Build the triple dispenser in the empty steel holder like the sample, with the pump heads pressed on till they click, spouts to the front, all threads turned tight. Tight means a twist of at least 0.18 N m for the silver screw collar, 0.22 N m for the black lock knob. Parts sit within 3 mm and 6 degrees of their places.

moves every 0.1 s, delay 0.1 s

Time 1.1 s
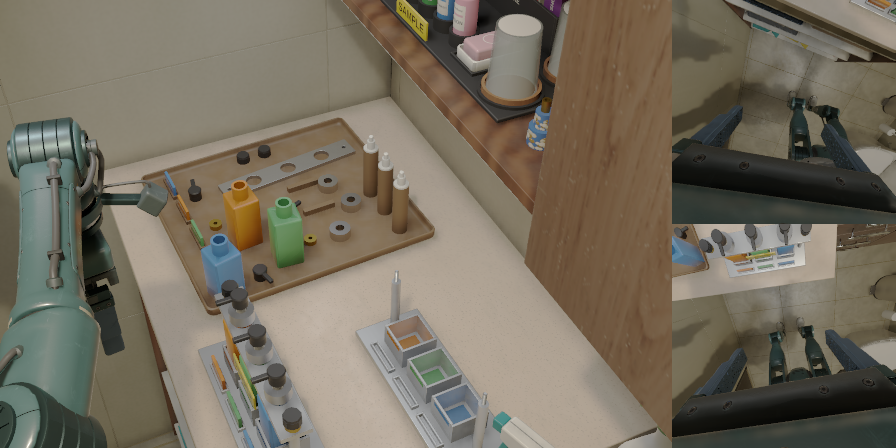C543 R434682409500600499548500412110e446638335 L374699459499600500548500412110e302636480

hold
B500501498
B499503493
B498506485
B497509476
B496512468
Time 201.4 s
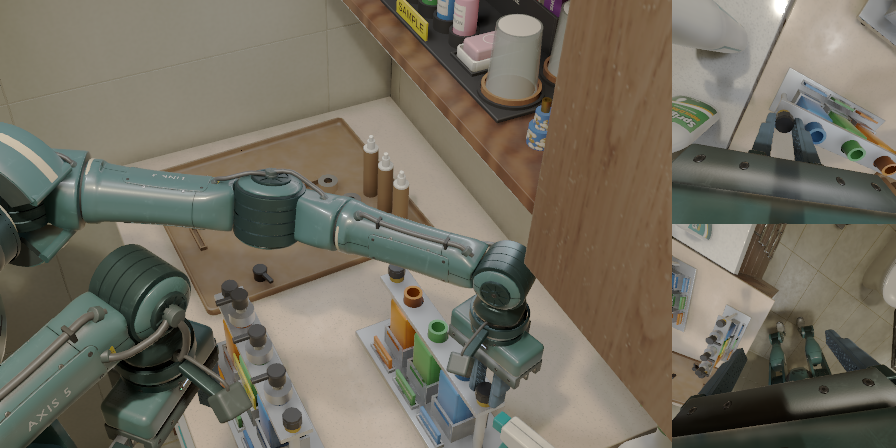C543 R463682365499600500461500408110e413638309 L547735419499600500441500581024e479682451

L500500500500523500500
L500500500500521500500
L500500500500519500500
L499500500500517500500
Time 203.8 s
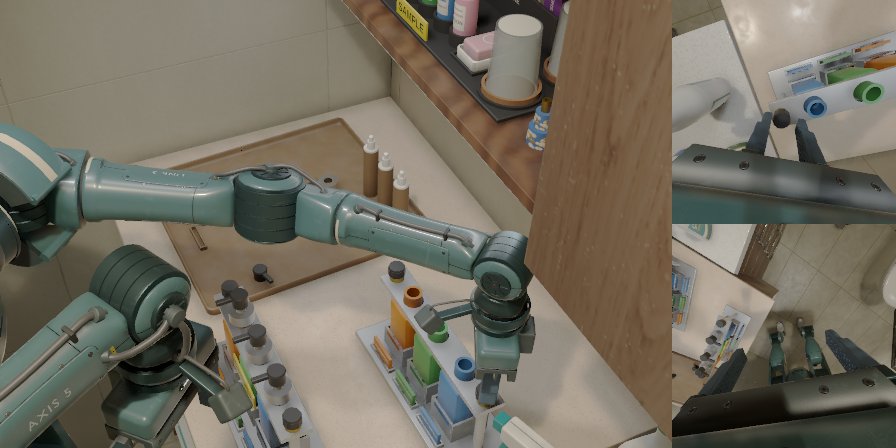C543 R463682365499600500461500408110e413638309 L546731420498600500507500600033e479681452

L487497551499469509500
L487499552498468510500
L487501550497468510500
L487501550496468509500
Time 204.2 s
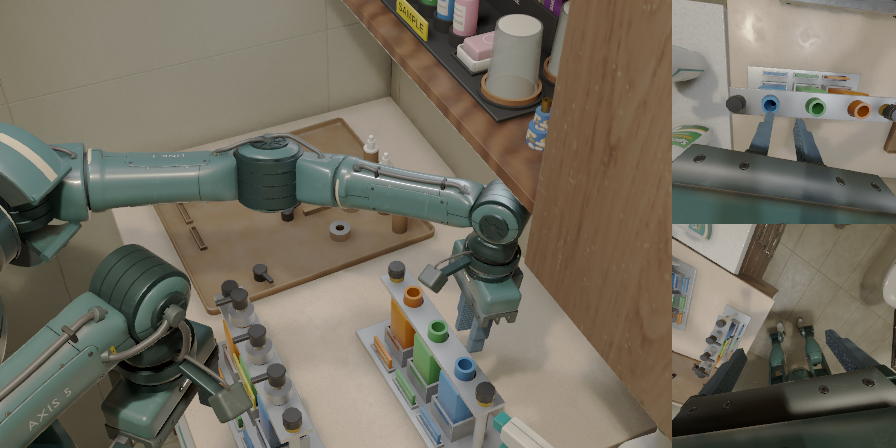C543 R463682365499600500461500408110e413638309 L542728439488599496468500595028e478681467

L488501550495468508500
L489500550494468507500
L489500549493468507500
L489500548492469506500
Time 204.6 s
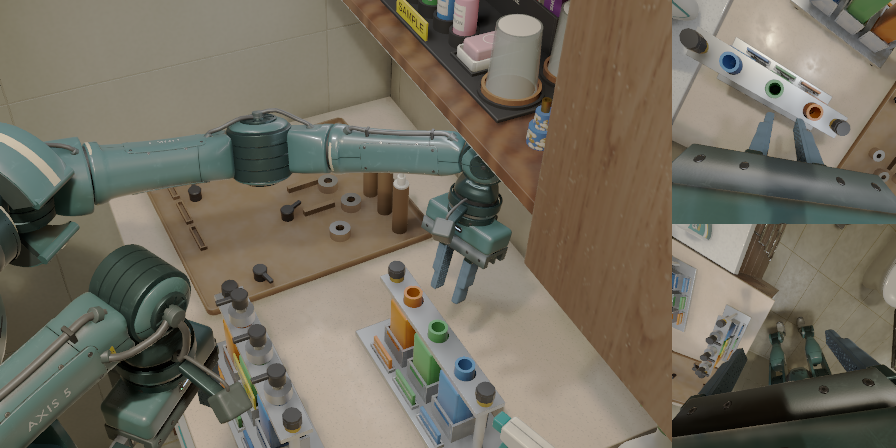C543 R463682365499600500461500408110e413638309 L537728460481596481428500570028e474683484

L491500548492468505500
L492500549492468504500e477500536
L492500549491468503500
L492500549490468501500
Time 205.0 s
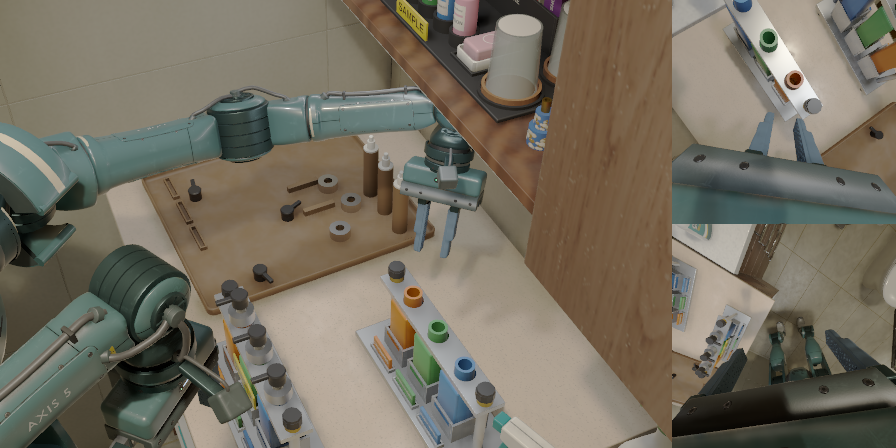C543 R463682365499600500461500408110e413638309 L533728480487592463405499531028e465684499

L493500549490468500500
L494499550491468499500
L494500551491469498500
L494501550491469497500
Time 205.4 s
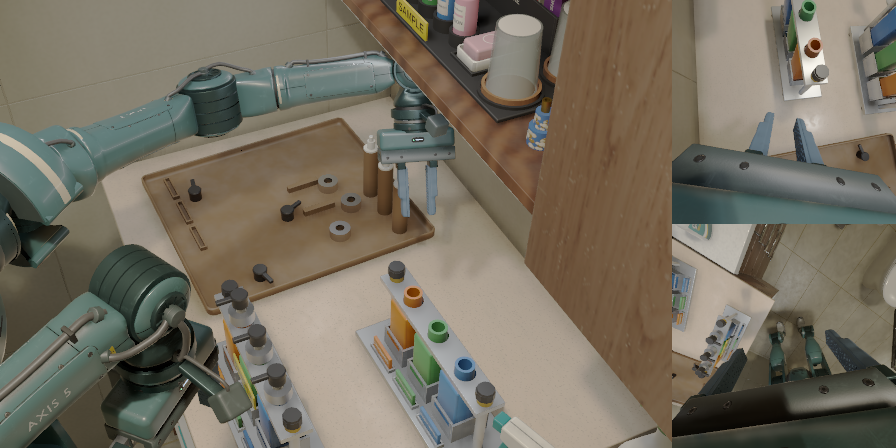C543 R463682365499600500461500408110e413638309 L530728500508586449401499484028e452684513

L495502551491469497500
L496503549492470496500
L497505541494475496500
L497505531496481496500
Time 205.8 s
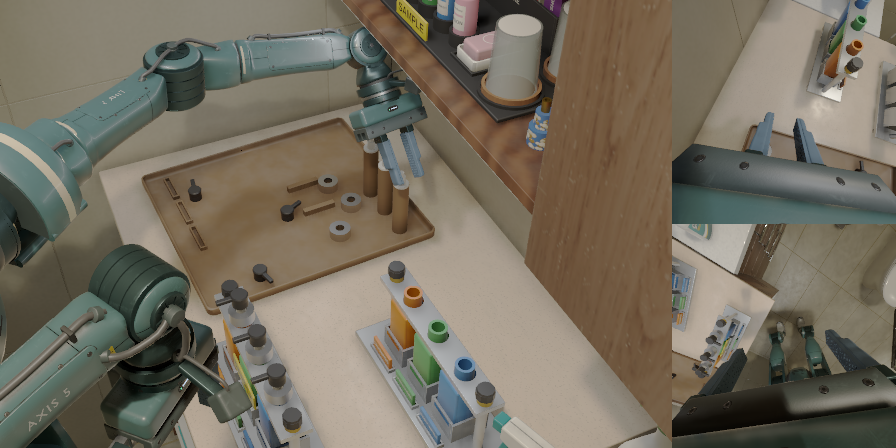C543 R463682365499600500461500408110e413638309 L528729521534578448417499444028e439678523

L498503518497489497500
L499501509499495499500
L500501503
hold
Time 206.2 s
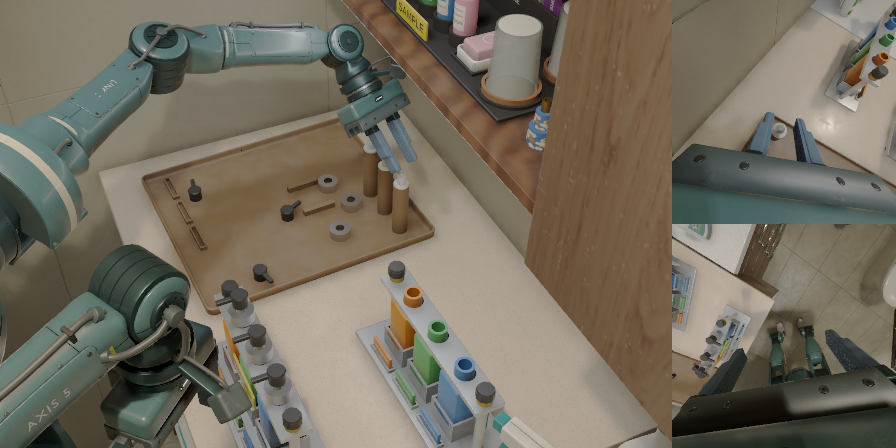C543 R463682365499600500461500408110e413638309 L527730530547574452429499429028e435674525

hold
hold
L499507499
L499514499500500499500
L499518499
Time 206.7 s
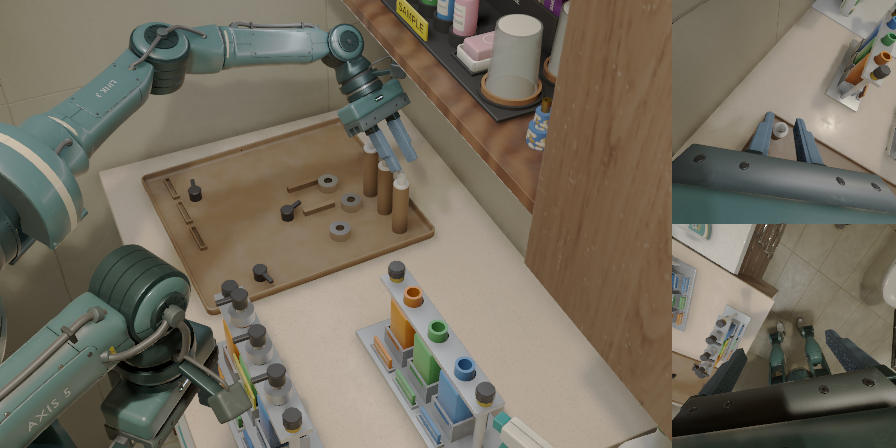C543 R463682364499600500461500408110e413638309 L527731530547575453429499429028e435674525

L499516499
L500511500
L500507500
hold
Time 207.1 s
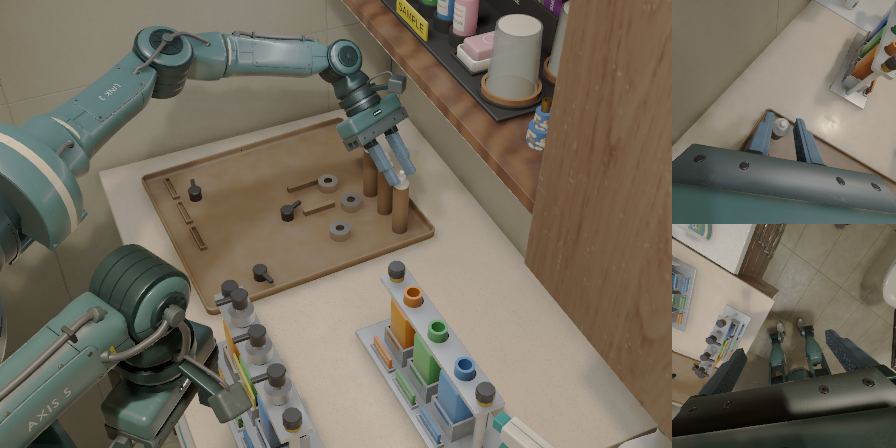C543 R463682365499600500461500408110e413638309 L527737530547574452429500429028e436676525

hold
hold
L500500500500500500480
hold
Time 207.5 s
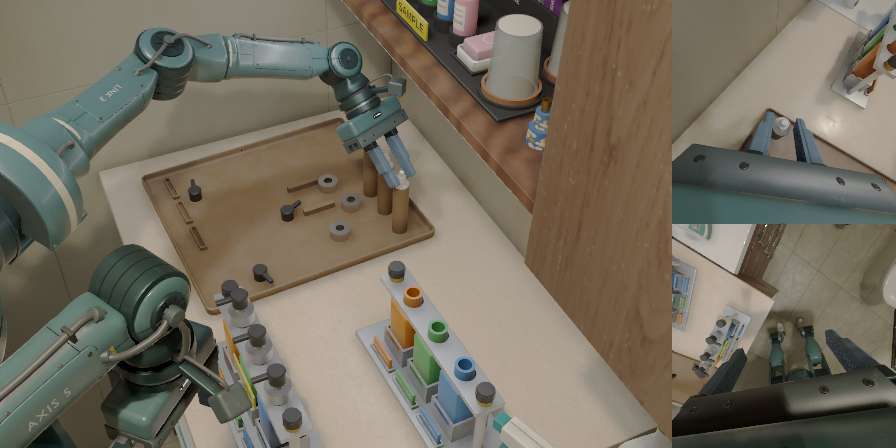C543 R463682365499600500461500408110e413638309 L527738530547574453430500429028e436676524

hold
hold
hold
hold
L500500500500500500495
hold
L500500500500500500504
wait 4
L500486500
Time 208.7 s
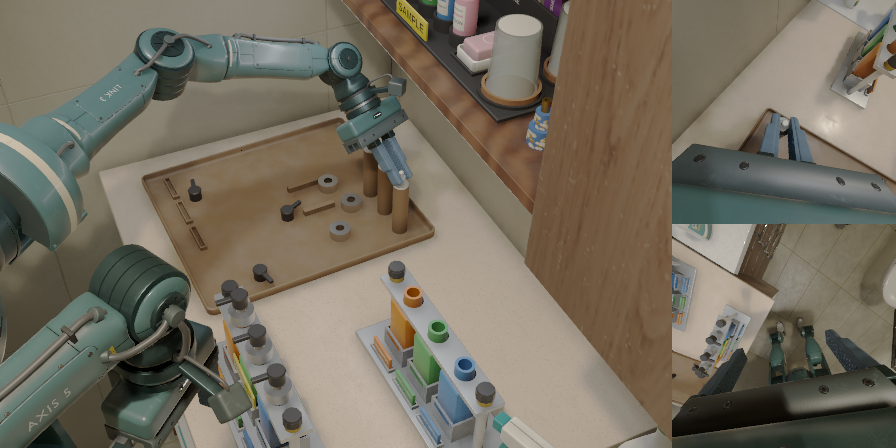C543 R463682365499600500461500408110e413638309 L527738530547574452430500429012e436676524

L500471500
L500454500
L500448498
L502449492500498500500
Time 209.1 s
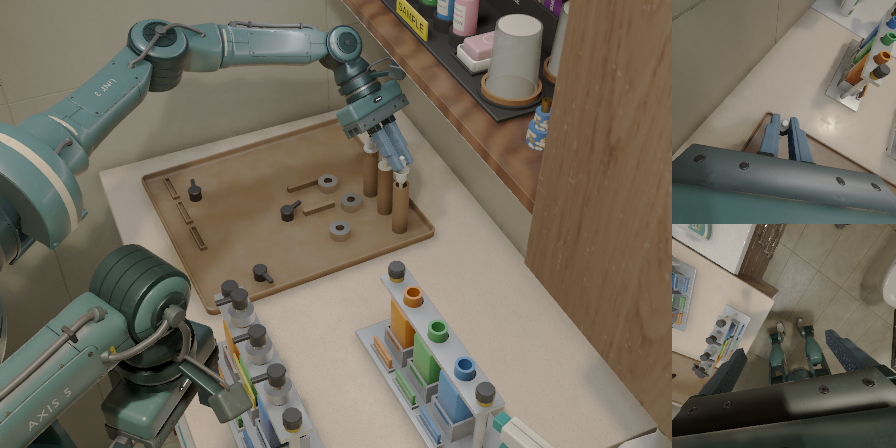C543 R463682365499600500461500408110e413638309 L527728530547574453430500429012e434672525

L506459482500495500500e489488504
L511476467500490500500
L514494454499487500500
L515505447499485500500
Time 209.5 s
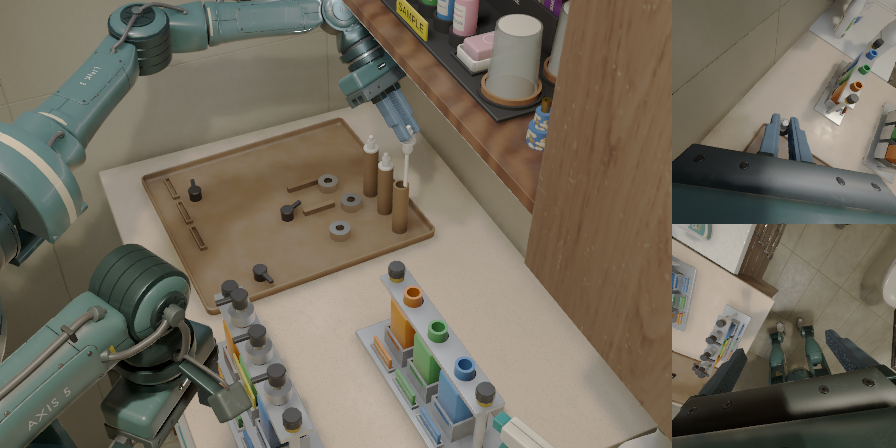C543 R463682365499600500461500408110e413638309 L529711523551575457435500424012e429666527

L516505445499485500500
L516505446500485500500
L515505446500485500500
L513503446499486500500
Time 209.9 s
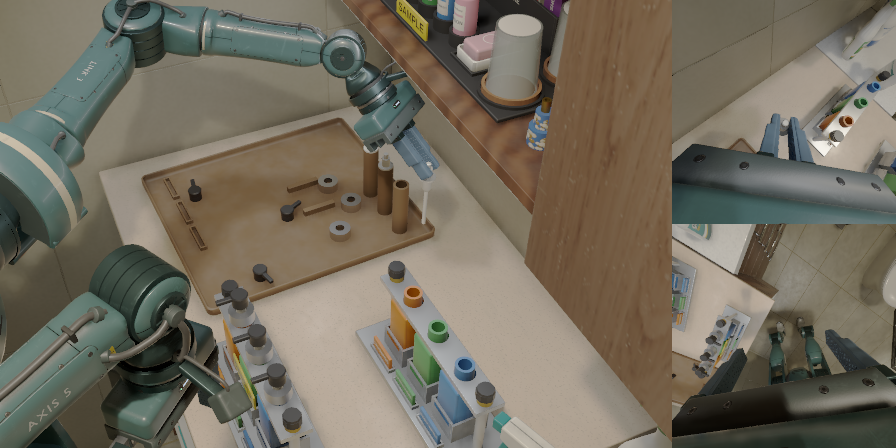C543 R463682365499600500461500408110e413638309 L535713501558575469453500412012e429664527

L512499446499486500500
L510496447500487500500
L508493447500488500500
L506489447500489500500
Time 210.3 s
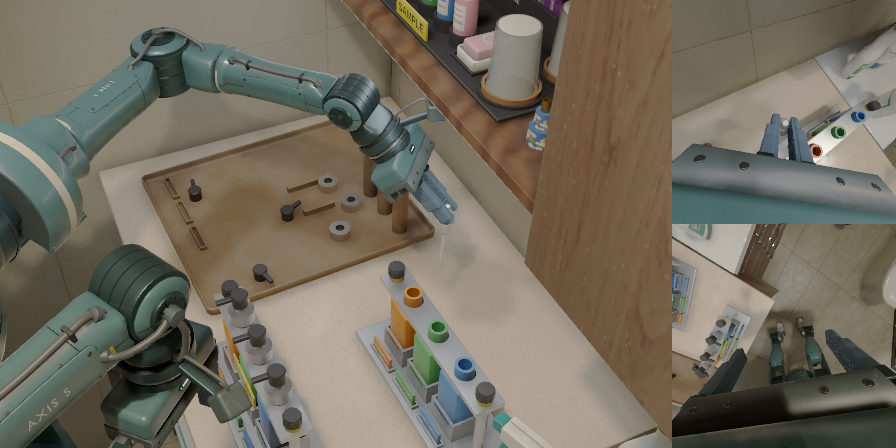C543 R463682365499600500461500408110e413638309 L540713478563575480470500405012e439678523

L504487446500489500500
L503488446500489500500
L502490446500490500500
L501493445501491499500
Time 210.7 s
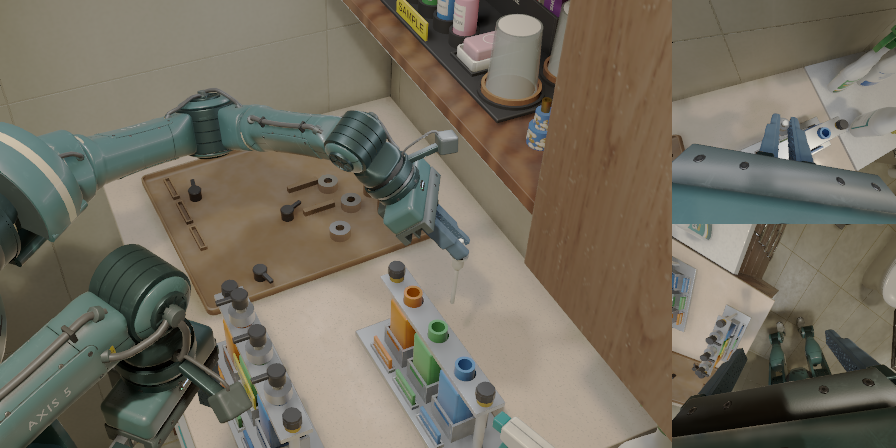C543 R463682365499600500461500408110e413638309 L542708456565575490485499401012e455695508

L501496447501491499500
L501499457500493500500
L500501468500495500500
L500503483500497500500
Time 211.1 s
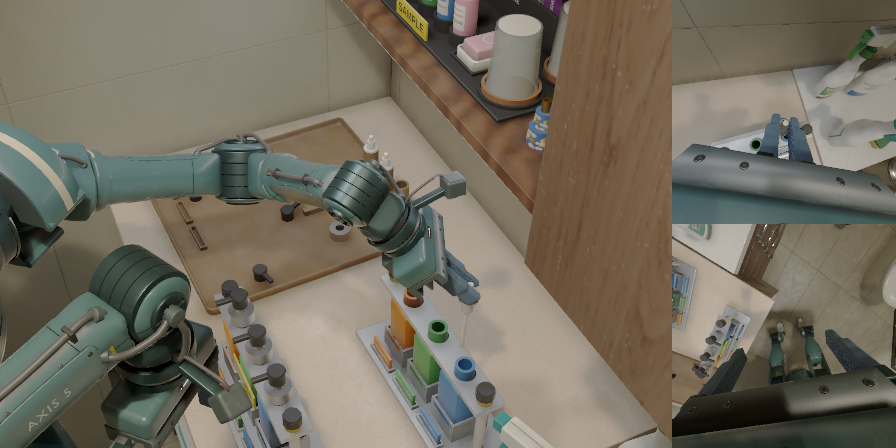C543 R463682364499600500461500408110e413638309 L542706434566575499498500400012e467700489

L500504494
hold
hold
hold
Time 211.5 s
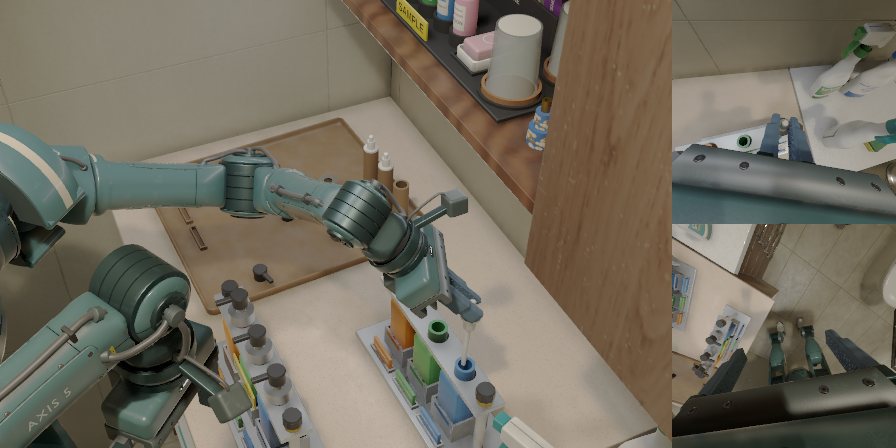C543 R463682365499600500461500408110e413638309 L542707430566575501501500400012e469701485

hold
L501511500
L501523500
L501534501
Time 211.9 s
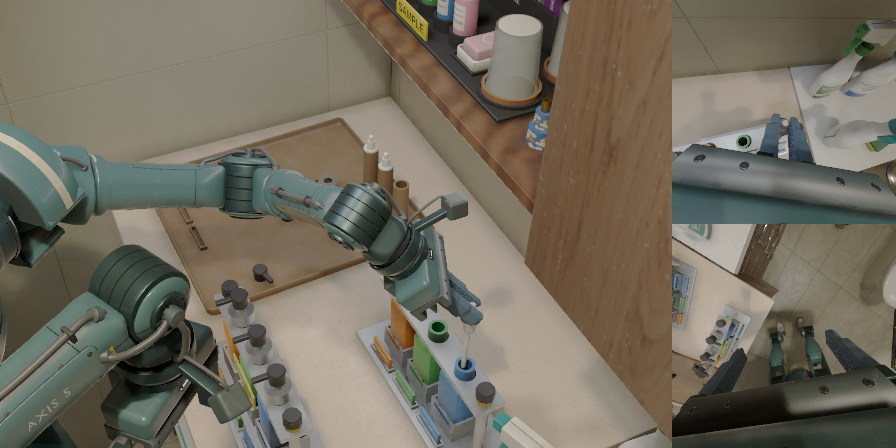C543 R463682364499600500461500408110e413638309 L542710430566575501501500400012e468701485

L501535501
L500533500
L500529500
L500524500
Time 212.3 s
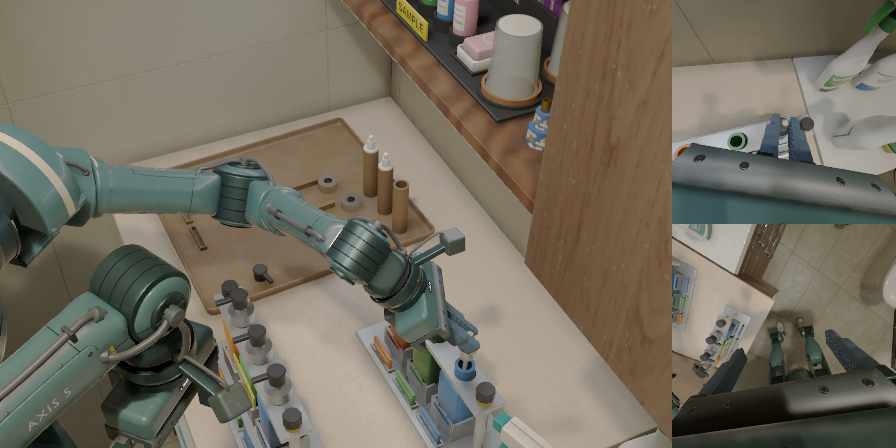C543 R463682365499600500461500408110e413638309 L543724430566575501501500400012e465707487

L500519500
L499512499e499501502
L499506500
L500502500
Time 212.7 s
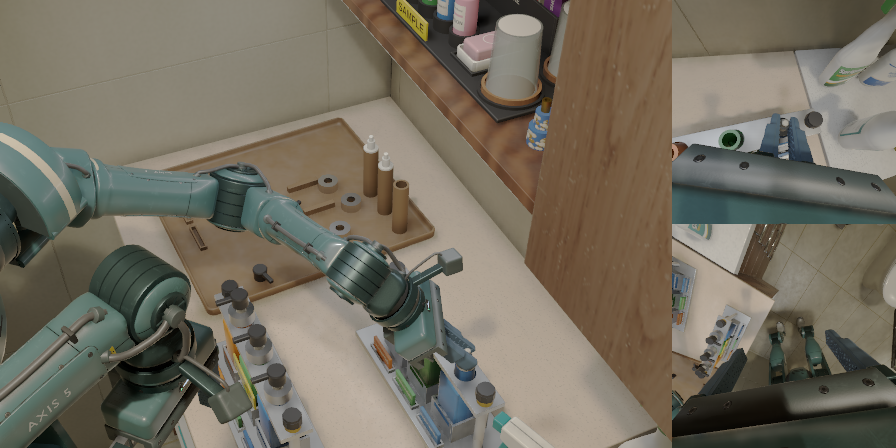C543 R463682364499600500461500408110e413638309 L543731430566575501501500400012e463709488

hold
hold
L500501500500500501511
hold
hold
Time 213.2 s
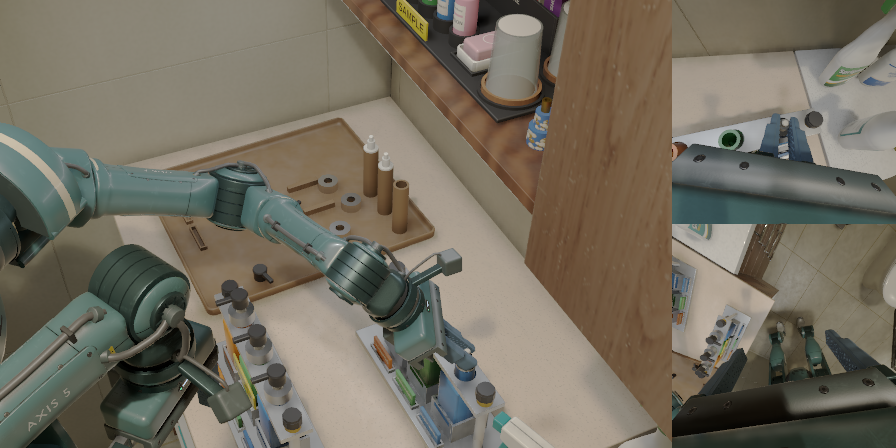C543 R463682365499600500461500408110e413638309 L542731430566575501501500400013e463709488

hold
L500498500
L500486502500501500500
L499474506500503500500
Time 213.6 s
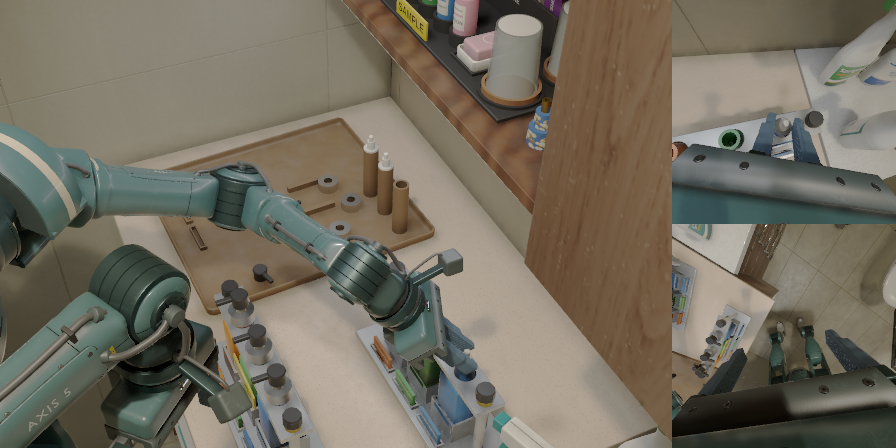C543 R463682365499600500461500408110e413638309 L542731430566575500501500400023e463709488

L497473520500506500500
L494483535500508500505
L492492549500501500500
L490499556500491500500
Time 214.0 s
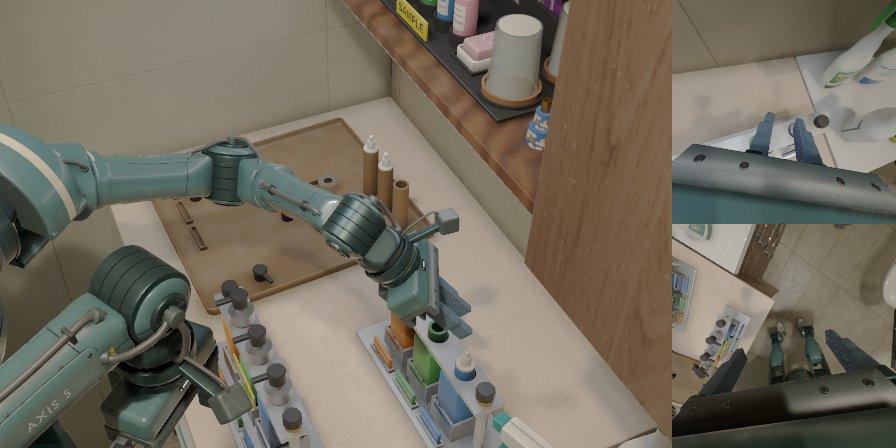C543 R463682364499600500461500408110e413638309 L541721440566575495493500400028e461704496

L490503559500484499500
L490504559500482499500
L489504561500481499500
L489505561500480500500e477471527
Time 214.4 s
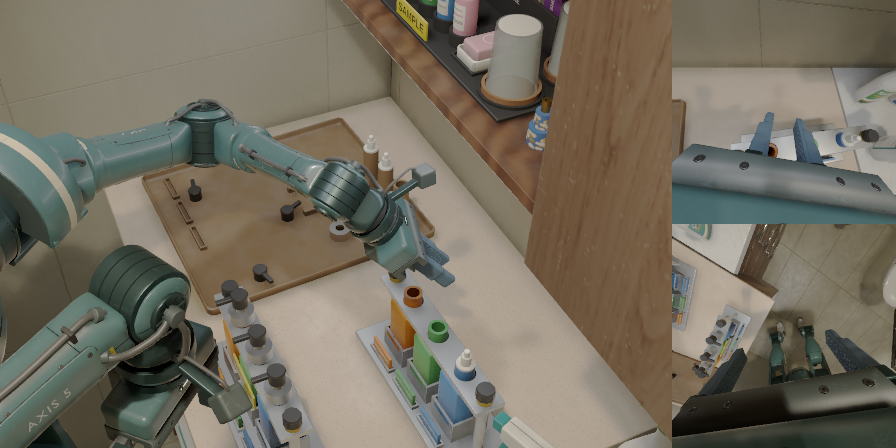C543 R463682364499600500461500408110e413638309 L536722465566574510515500401028e451698511

L489505559501480500500
L489505559501480500500
L488505560500480499500
L488504559500481499500
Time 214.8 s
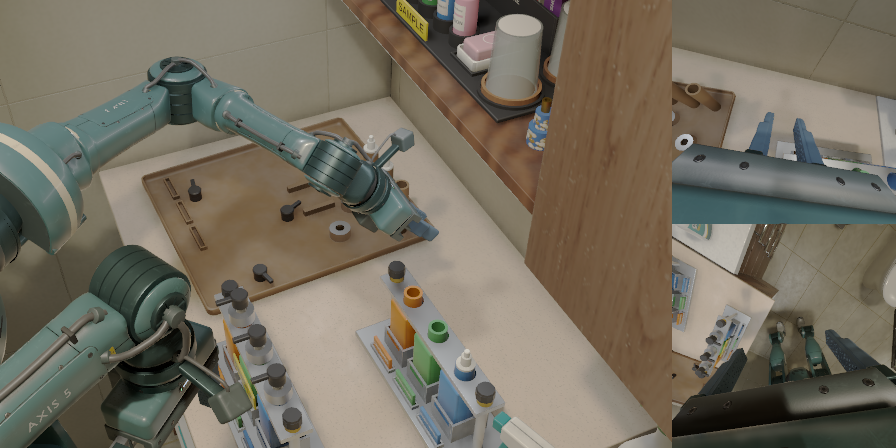C543 R463682364499600500461500408110e413638309 L532725490561574529542500409028e441685521

L488504559500482500500
L488505559500484500500
L488505559500487500500
L487506558500491501500
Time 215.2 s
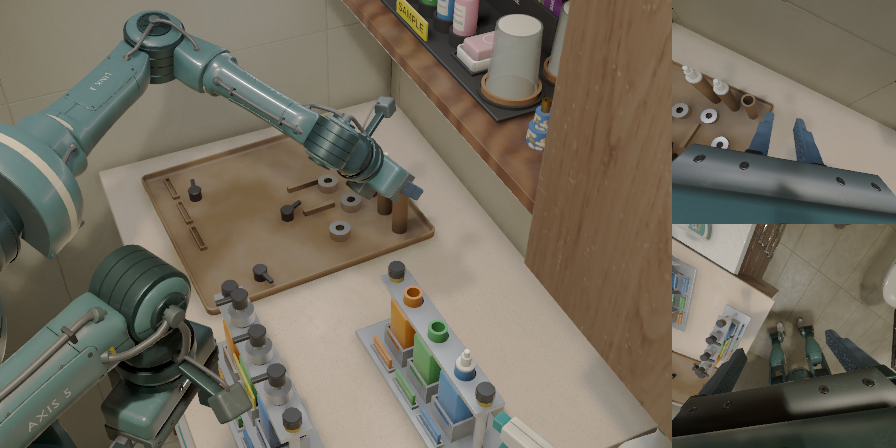C543 R463682364499600500461500408110e413638309 L527726514553573543563500422028e434669525

L488506557500493501500
L489507553499495501500
L490506545
L492504534500498501500
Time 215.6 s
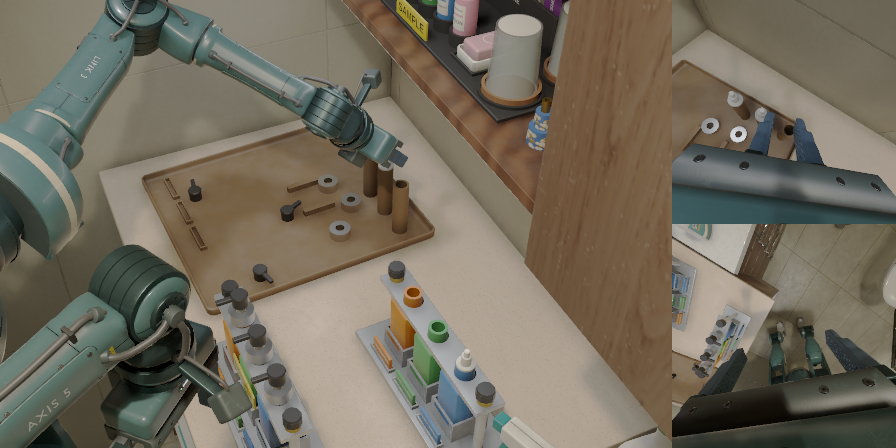C543 R463682365499600500461500408110e413638309 L522729537548574547570500429028e430657525

L496502519
L499501509500499500500
hold
hold
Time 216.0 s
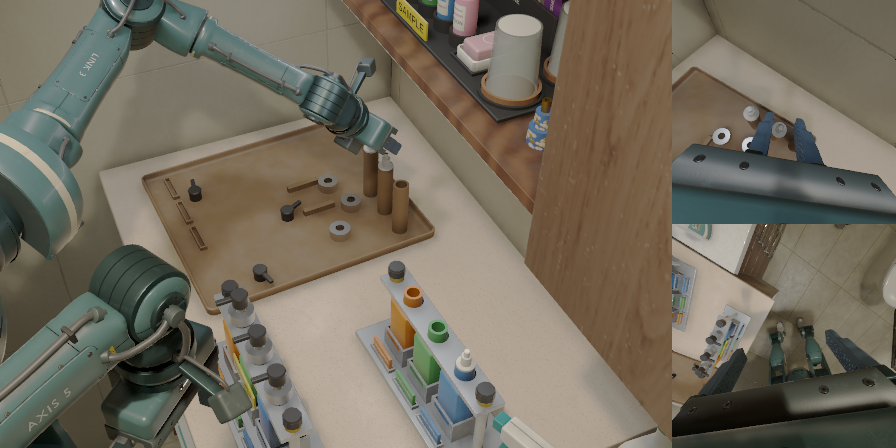C543 R463682364499600500461500408110e413638309 L521730545547575547571500430028e428655525

hold
L499508499
L499515499500501500500
L499519500
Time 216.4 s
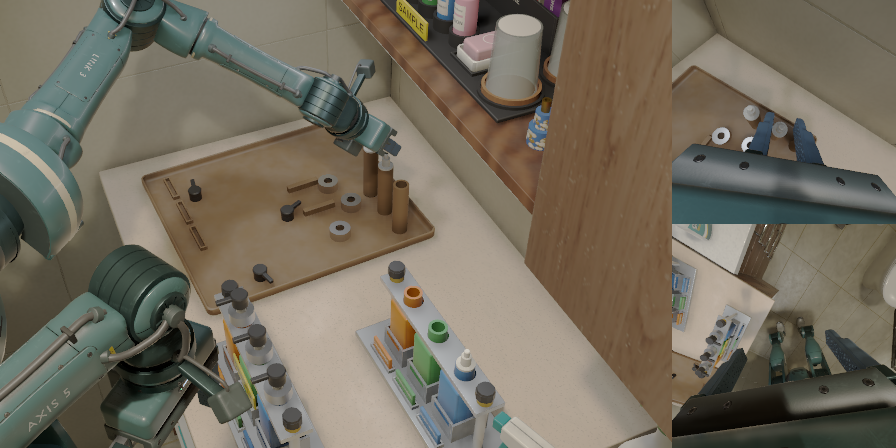C543 R463682364499600500461500408110e413638309 L520732544547575547571500430028e428655525

L500516501
L500512500
L500507500
hold
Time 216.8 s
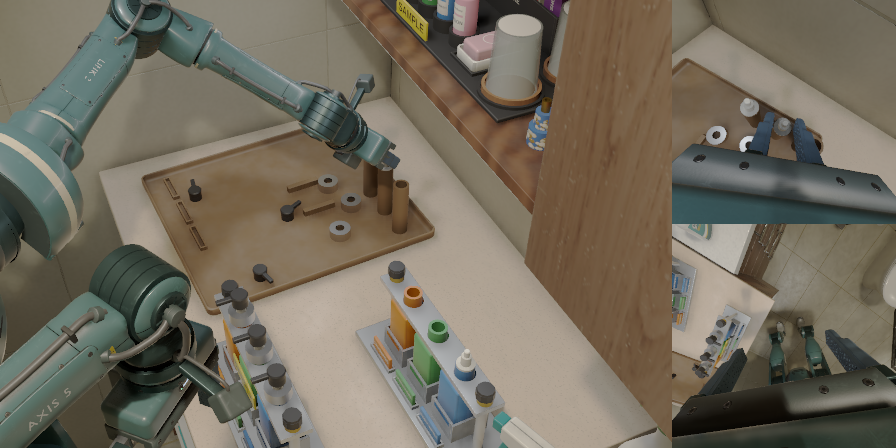C543 R463682365499600500461500408110e413638309 L520738545547575547571500429028e430659525

hold
hold
L500500499500500500480
hold
L500500500
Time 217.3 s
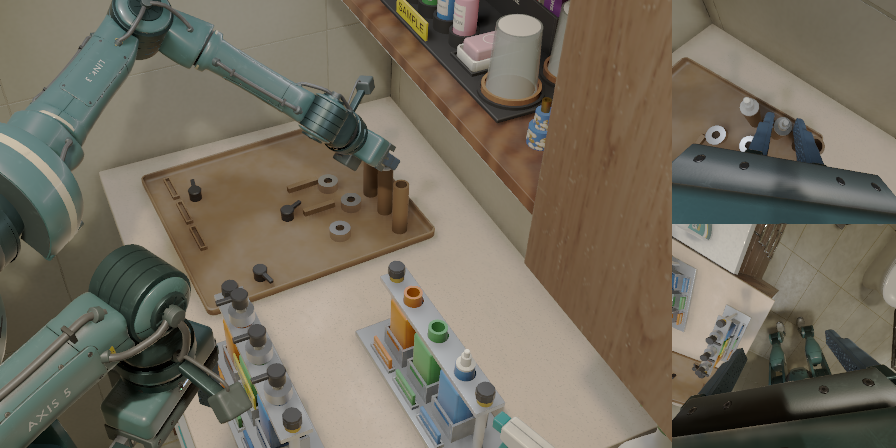C543 R463682365499600500461500408110e413638309 L520738545547575547571500429026e430659525

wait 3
L500500500500500500495
hold
hold
L500500500500500500504
hold
hold
L500487500
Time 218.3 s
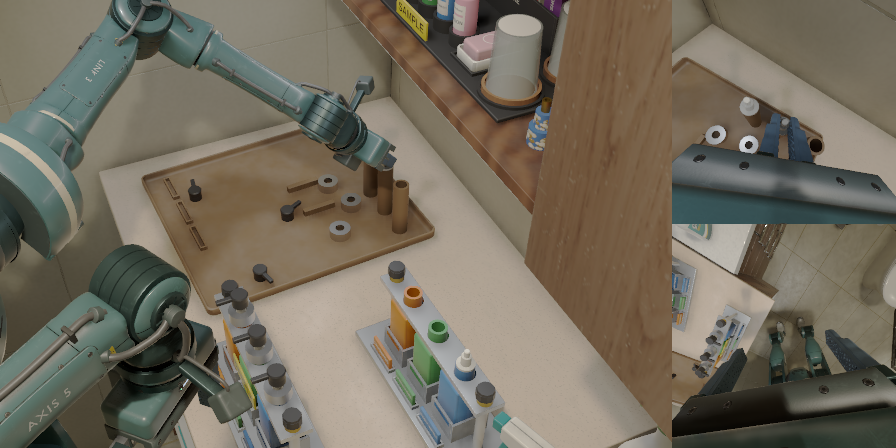C543 R463682365499600500461500408110e413638309 L520738544547575547571500429012e430659525

L500472500
L500456500
L500450499
L500446497500501500500
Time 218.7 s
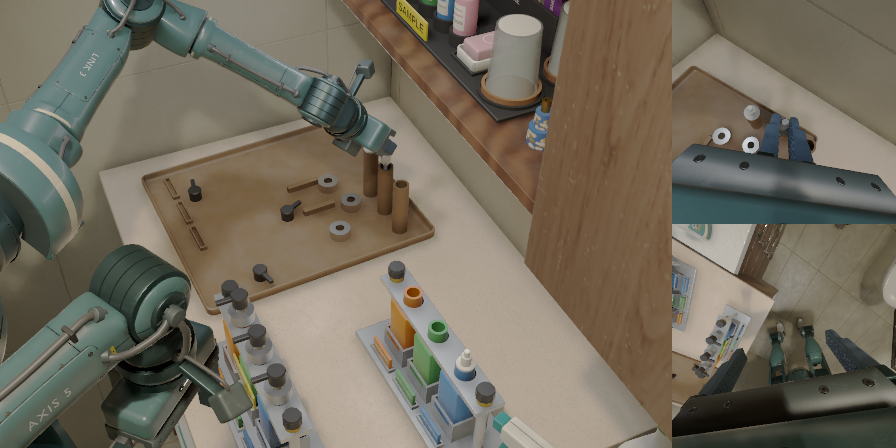C543 R463682365499600500461500408110e413638309 L520728544547574547571500429012e427654525

L501449492500503500500
L503462476500507500500
L506478459500510501500
L508491449500509501500
